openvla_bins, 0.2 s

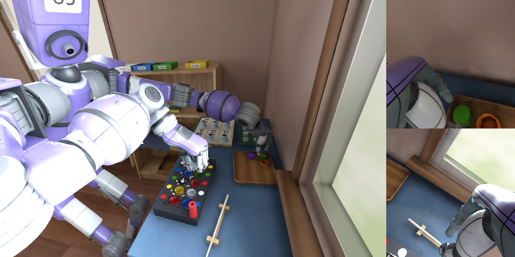R 5 110 479, 8 88 46, 95 8 -32, 4, tips 15 33 124, 16 60 126, 6 43 74, -10 40 66. L 300 94 739, 8 89 46, -80 33 -50, 21, tips 15 -21 124, 15 -72 125, 6 -43 74, -10 -40 66. Base. Camera 492, -8 -88 -46

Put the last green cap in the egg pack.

128 128 128 128 128 128 10 128 128 128 128 128 128 128 128 128 128 128 128 131 138 131 128 128 128 57 128 128 128 128 128 128 128 128 128 128 128 128 128 128 128
